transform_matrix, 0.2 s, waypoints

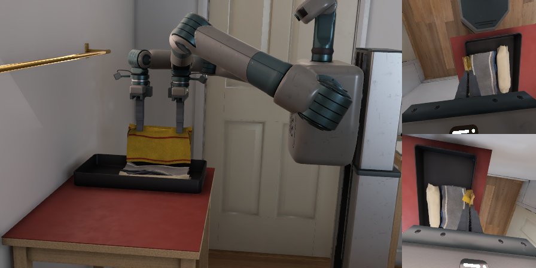R 669 -235 163, 0 0 -100, 1 -100 0, 3. L 517 -237 164, 0 1 -100, -1 100 1, 3. Base. Camera 279 1405 539, 9 -97 -23, -99 -10 3
right matrix: 1.000 0.014 -0.004 0.669 0.014 -1.000 0.002 -0.235 -0.004 -0.002 -1.000 0.163; gripper: 0.003
left matrix: -1.000 -0.015 -0.002 0.517 -0.015 1.000 0.006 -0.237 0.002 0.006 -1.000 0.164; gripper: 0.003
base: 0.000 0.000 0.000

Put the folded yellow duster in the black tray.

right matrix: 1.000 0.015 -0.002 0.669 0.015 -1.000 0.001 -0.234 -0.002 -0.002 -1.000 0.147; gripper: 0.000
left matrix: -1.000 -0.014 -0.001 0.516 -0.014 1.000 0.005 -0.235 0.001 0.005 -1.000 0.146; gripper: 0.006
base: 0.000 0.000 -0.001
